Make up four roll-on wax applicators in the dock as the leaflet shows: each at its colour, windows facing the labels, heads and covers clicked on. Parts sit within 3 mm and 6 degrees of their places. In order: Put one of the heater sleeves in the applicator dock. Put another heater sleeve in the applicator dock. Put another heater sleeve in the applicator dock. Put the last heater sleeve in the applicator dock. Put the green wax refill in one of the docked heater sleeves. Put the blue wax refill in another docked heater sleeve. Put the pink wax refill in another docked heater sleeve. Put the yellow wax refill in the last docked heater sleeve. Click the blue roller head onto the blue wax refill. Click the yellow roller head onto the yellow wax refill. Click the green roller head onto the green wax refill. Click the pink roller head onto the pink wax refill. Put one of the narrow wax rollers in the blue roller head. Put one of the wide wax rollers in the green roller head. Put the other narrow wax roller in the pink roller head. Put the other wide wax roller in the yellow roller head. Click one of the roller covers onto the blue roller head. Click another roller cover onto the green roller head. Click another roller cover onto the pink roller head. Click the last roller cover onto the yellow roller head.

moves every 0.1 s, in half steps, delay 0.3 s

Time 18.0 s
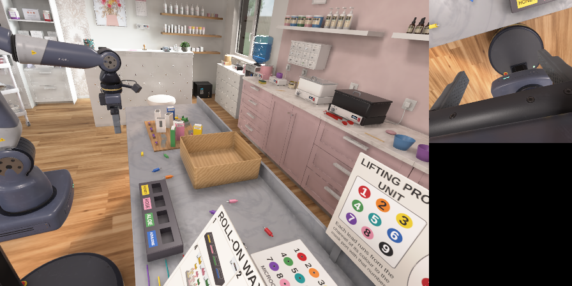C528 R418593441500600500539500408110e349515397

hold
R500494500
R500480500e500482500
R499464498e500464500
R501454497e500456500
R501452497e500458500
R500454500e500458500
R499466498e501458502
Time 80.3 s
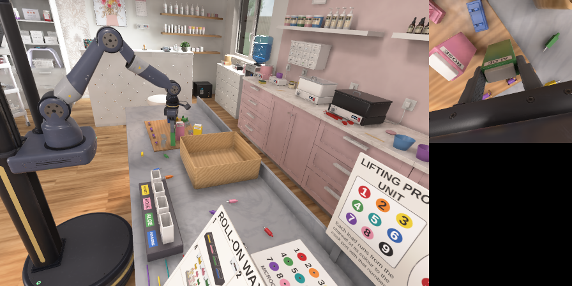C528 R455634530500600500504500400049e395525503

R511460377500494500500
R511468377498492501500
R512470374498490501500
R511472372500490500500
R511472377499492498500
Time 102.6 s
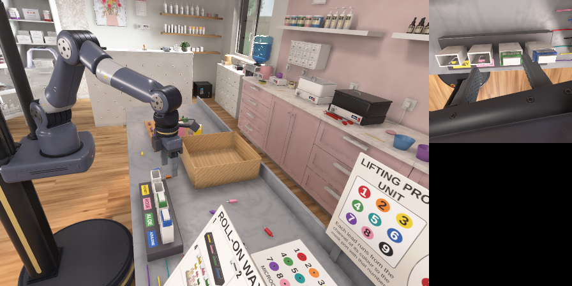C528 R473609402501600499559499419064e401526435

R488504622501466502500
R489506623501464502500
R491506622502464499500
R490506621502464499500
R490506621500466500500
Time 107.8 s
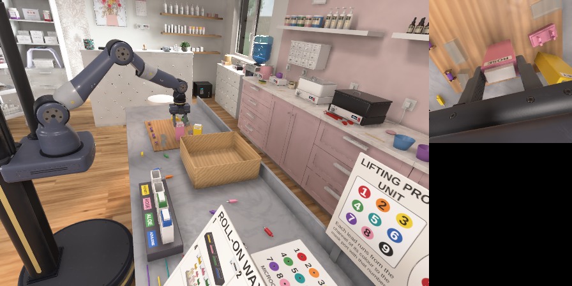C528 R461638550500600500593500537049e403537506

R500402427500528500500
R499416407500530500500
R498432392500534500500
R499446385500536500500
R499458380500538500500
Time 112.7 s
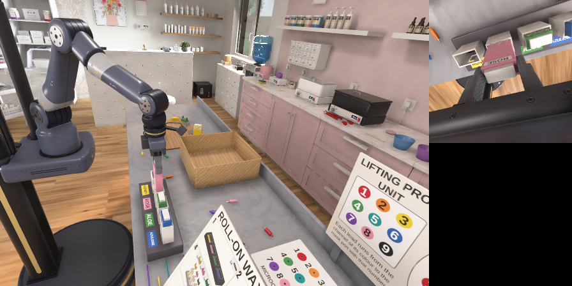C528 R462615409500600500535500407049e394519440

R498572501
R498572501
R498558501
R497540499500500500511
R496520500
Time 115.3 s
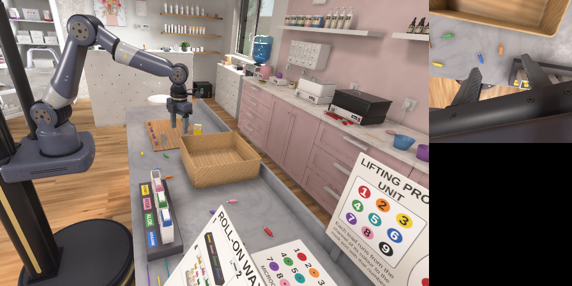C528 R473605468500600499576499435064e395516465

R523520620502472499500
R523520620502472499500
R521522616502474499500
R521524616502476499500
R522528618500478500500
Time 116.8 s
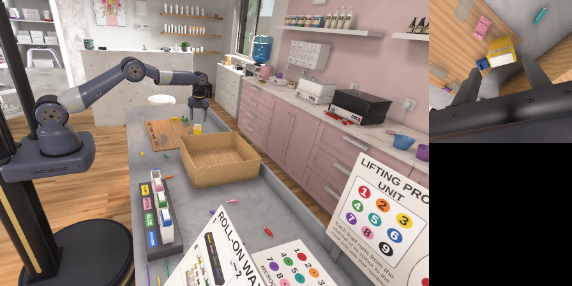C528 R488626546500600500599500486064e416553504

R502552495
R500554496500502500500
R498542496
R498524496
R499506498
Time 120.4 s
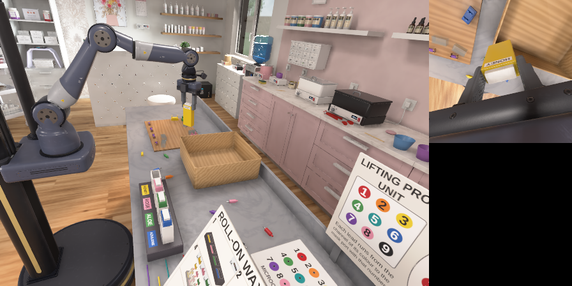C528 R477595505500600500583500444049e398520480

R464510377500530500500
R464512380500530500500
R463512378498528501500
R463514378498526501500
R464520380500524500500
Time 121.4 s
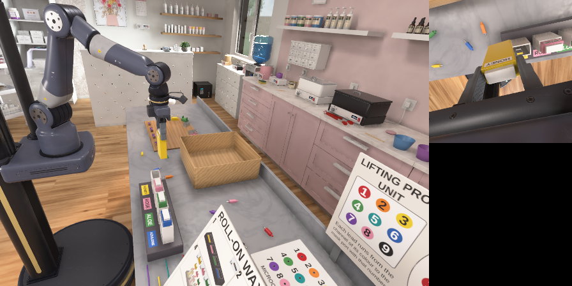C528 R458602439500600501542501409049e383510454

hold
hold
hold
hold
hold
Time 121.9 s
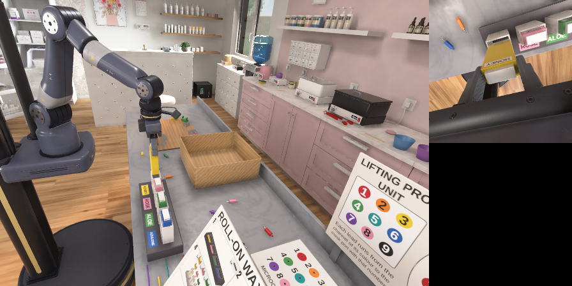C528 R454609427500600500536500407049e384511450

R499500503
hold
R499498503
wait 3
R498504501501500497500
R498508501
R498510501
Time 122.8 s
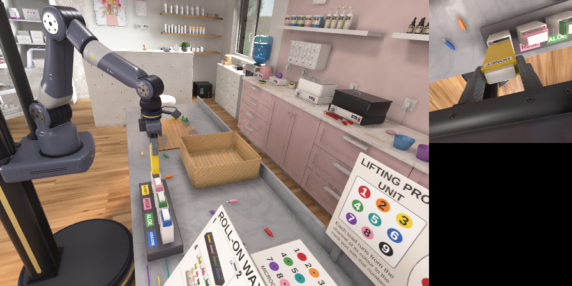C528 R455609427500600500536500407049e384511450

R500510500
R500510500
R498510501
R498510501
R497510499
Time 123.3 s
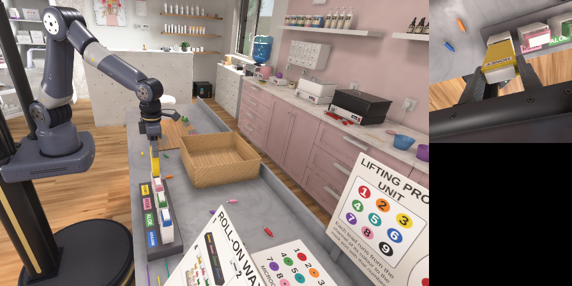C528 R455612428501600500536500407049e385511450

R497510499
R498508501
hold
hold
R499502498
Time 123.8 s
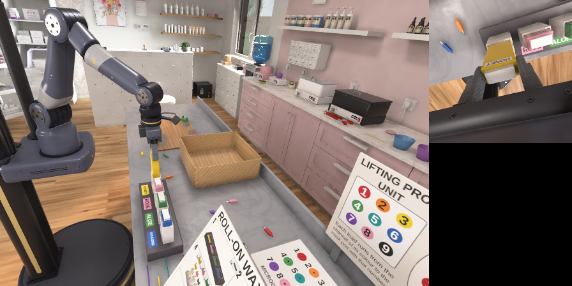C528 R455615428501600500536500407049e386512449

R499526498
R498552501
R498570501
R498574501
R498558501
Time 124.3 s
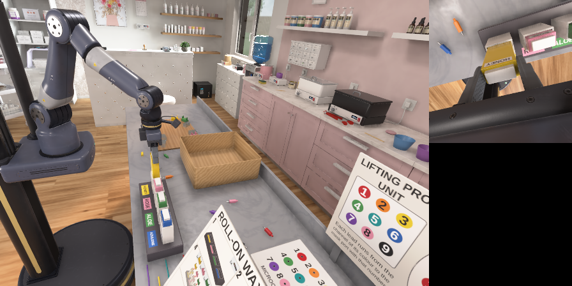C528 R455620428501600500536500407049e388513449

R498540501499500498511
R497518499
hold
hold
R500500500
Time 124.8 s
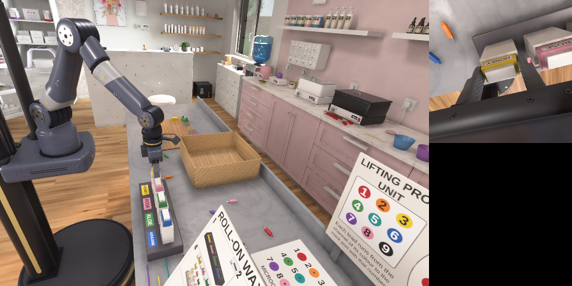C528 R455635428501600500536500407058e396519446

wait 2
R498498501
hold
R498494501
R500468500
R501438502
R501410515500494500500
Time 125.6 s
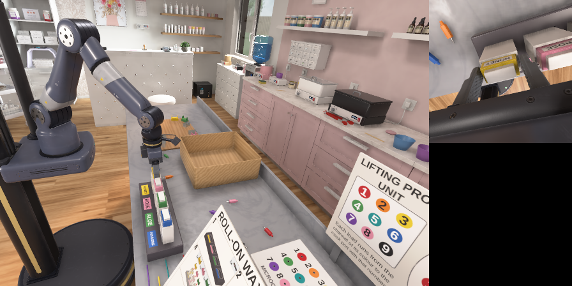C528 R455636428501600500536500407060e396519446

R503398534501488502504
R510416571500480500500
R518454605500472500500
R519488622501466502500
R521508625501464502500
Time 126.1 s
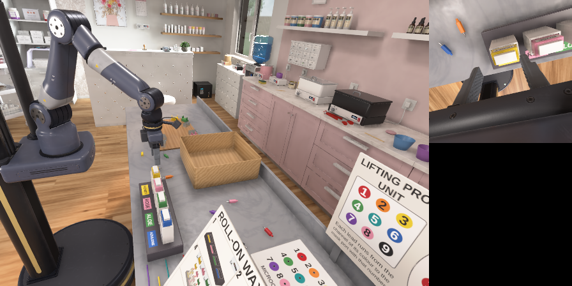C528 R455617431501600500540500409063e387513450

R519520626500460500500
R519526626500458500500
R519528626502456499500
R520526624502456499500
R519526625501456502500
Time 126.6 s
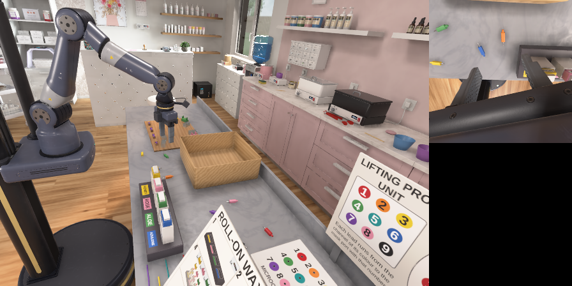C528 R460613463501600500567499426064e388512463

R519528626501456502500
R519528625502458499500
R519528625502460499500
R519532622502464499500
R519540616502468499500
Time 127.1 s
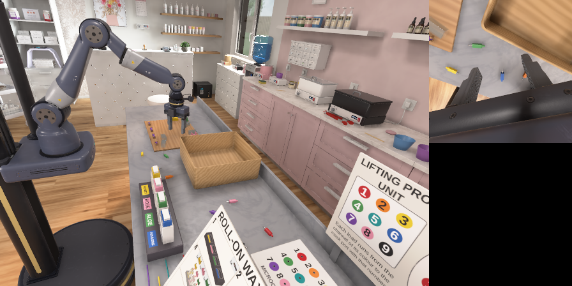C528 R466621498500600499591500460064e397519478

R516558606502474499500
R514572587502480499500
R508572552502488499500
R502560517
R500534500
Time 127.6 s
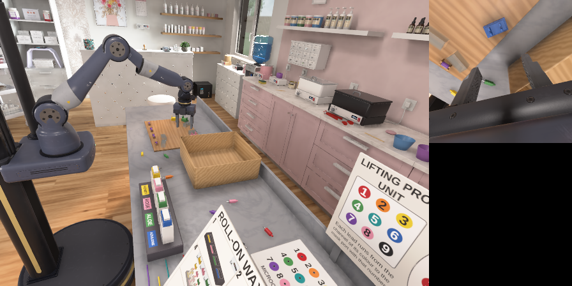C528 R471632531500600500600500491064e406533496

hold
hold
hold
hold
hold
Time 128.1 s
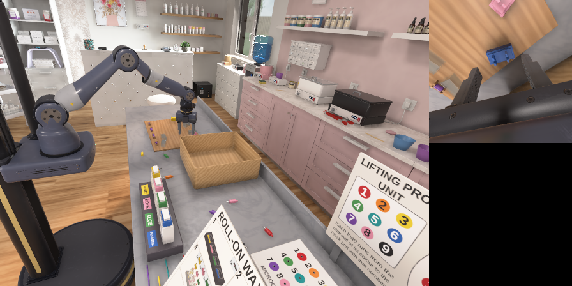C528 R472645538500600500600500497064e410542501

R500498496
hold
R498498496
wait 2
R497518499500498500500
R497538499
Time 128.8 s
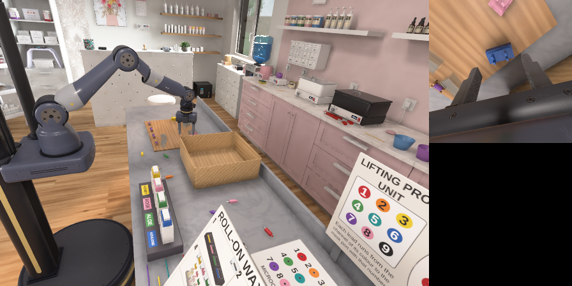C528 R472644537500600500600500497064e410542501

R497554499
R499556498
R499544498
R497528499
R497512499
hold
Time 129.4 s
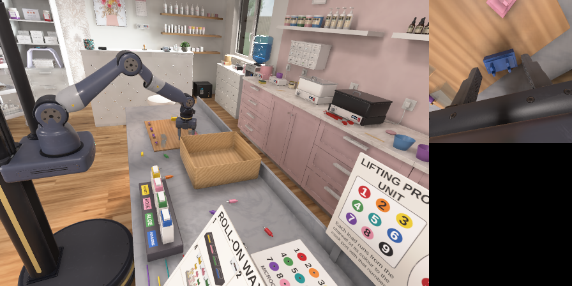C528 R472655538500600500600500498064e413548503

hold
R499498498500500500474
hold
hold
hold
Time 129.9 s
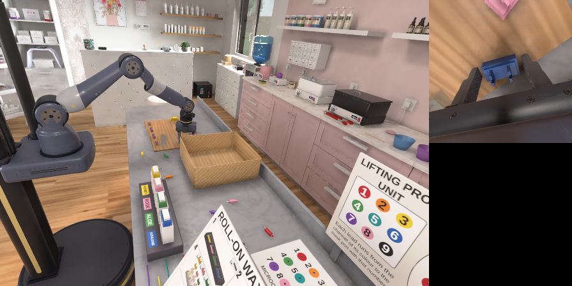C528 R472659538500600500600500498064e414550503

hold
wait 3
R499472498
R499440494500504500500
R501408484500508500500
R500394469500512500500
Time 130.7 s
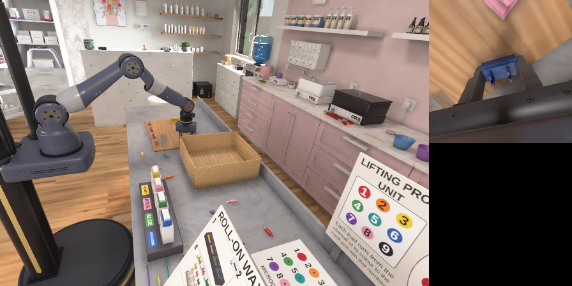C528 R472659538500600500600500498049e414550503

R500392451500514500500
R501398433500516500500
R502410417501518502500
R502424403499520503500
R502436394498522501500
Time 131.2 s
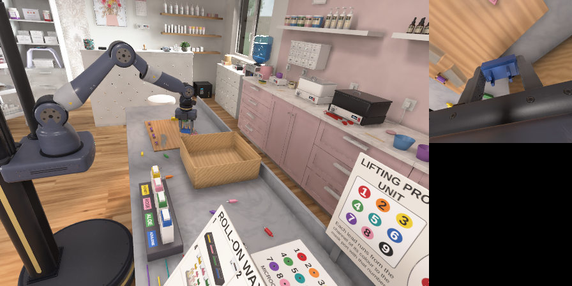C528 R472636531501600500599499489049e408536496

R499446389500522500500
R500456386500522500500
R503464383498524501500
R503470378498526501500
R500474377500526500500
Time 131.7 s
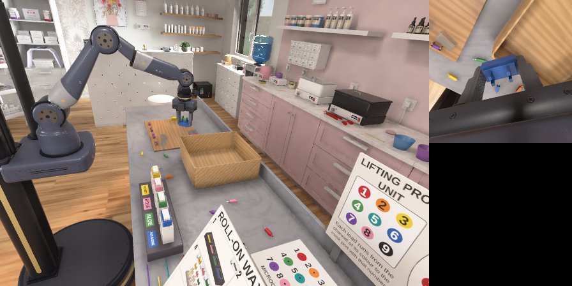C528 R473616505500600501595500470049e400522481

R501480379500526500500
R501484379497526499500
R502486377497526499500
R501488375500526500500
R502492377500526500500
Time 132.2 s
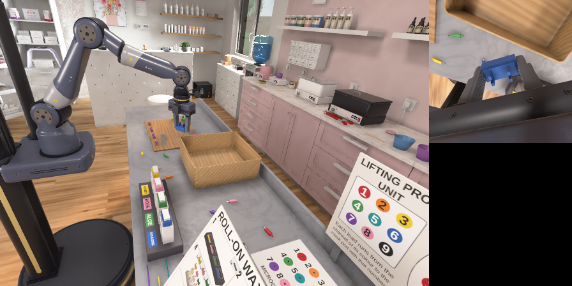C528 R474608472500600501585501448049e397518466

R500496377498526501500
R500498377498524501500
R501498379500524500500
R500500377499524498500
R501504375497522499500
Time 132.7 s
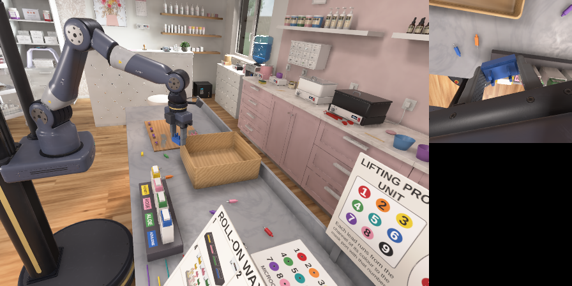C528 R475606438500600501570501428049e397519452

R501508379498520501500
R501512379500520500500
R500520382499520498500
R500530382497518499500
R502546394498516501500
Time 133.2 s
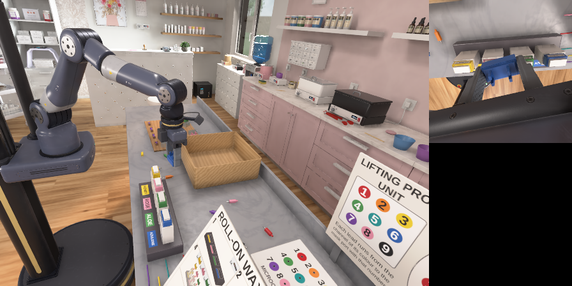C528 R476607404500600500553501415049e402526437

R500560409500514500500
R500562445499510498500
R498552479
R499528498
R498508501
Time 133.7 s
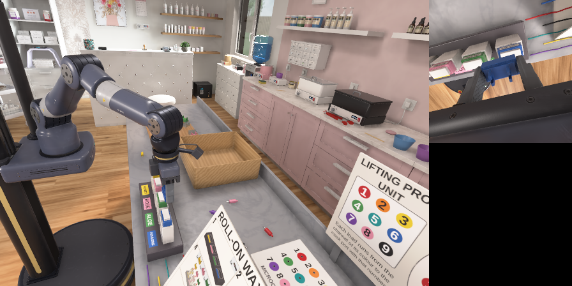C528 R477617374499600501538501408049e408543420

hold
hold
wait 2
R498498505
hold
R497498504
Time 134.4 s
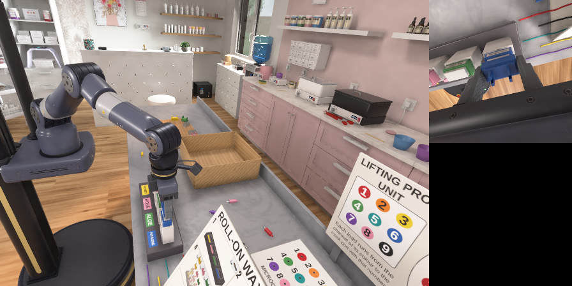C528 R477625371500600500536500407049e409547418

hold
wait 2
R496502500
R495506498
R496508500
R496508502
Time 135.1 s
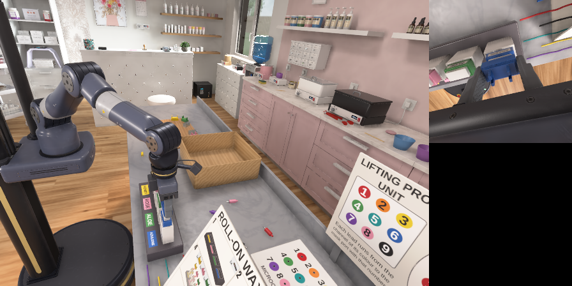C528 R477625372500600500536500407049e409546418

R498508501
R498510501
R498510501
R498510501
R498512501
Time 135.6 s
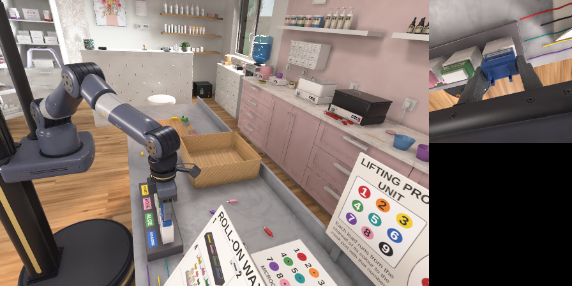C528 R476627371500600500536500407049e409546417

R498516501
R498520501501500502500
R496522502
R496524502
R498524501
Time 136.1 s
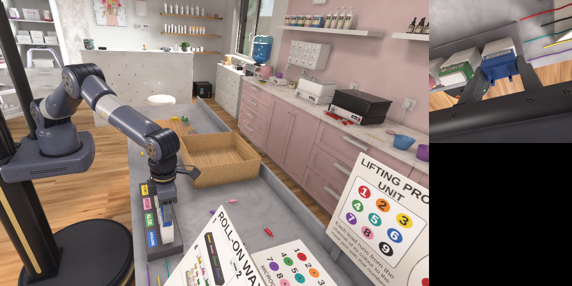C528 R476629371501600500536500407049e409547417

hold
hold
R499508503
R499500503502500499511
R498498501
R496498502
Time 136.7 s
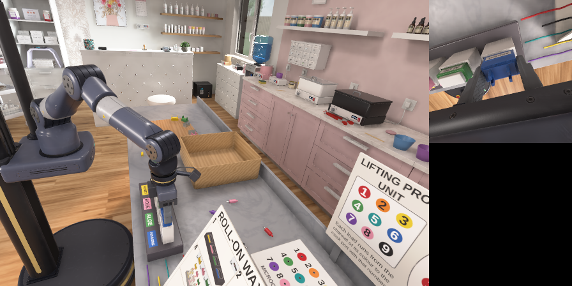C528 R476630371500600500536500407049e410548417

hold
R498492501
R500468500
R498438501
R498406505500494500500
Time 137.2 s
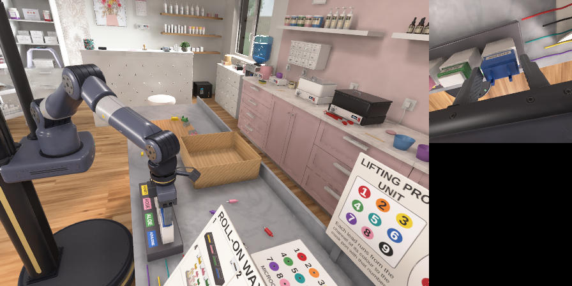C528 R476630371500600501536501407060e409548417

R498386514500488500500
R498392546498486501500
R494410579498482501497
R492442606500480500500
R492474620503478501500
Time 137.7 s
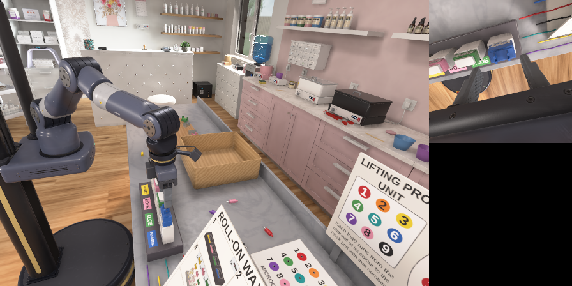C528 R476611372500600501540501409060e407542419

R491496627501476502500
R491508627500476500500
R491518627502474499500
R492524624502474499500
R492528624500472500500
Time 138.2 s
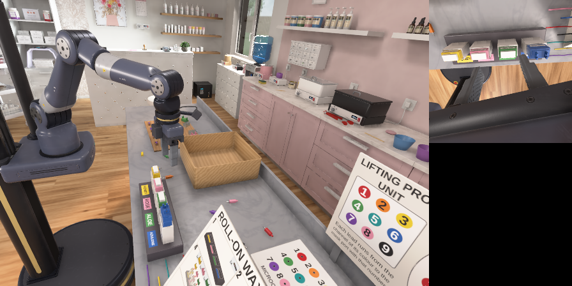C528 R474598401500600500558500418057e400525436

R491530622500472500500
R491530622501472502500
R491530622502470499500
R492532624502468499500
R490530621500470500500
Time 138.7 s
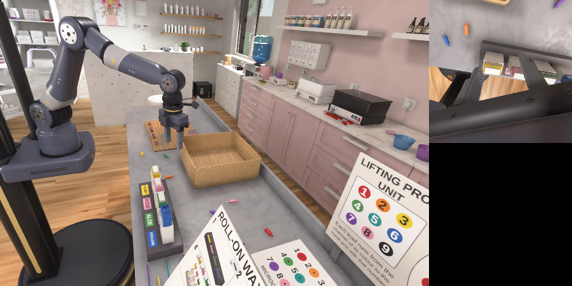C528 R472605435500600500577500436057e395517452

R490530621500470500500
R491532622502470499500
R491532622503470501500
R492530624501470502500
R492530624502470499500
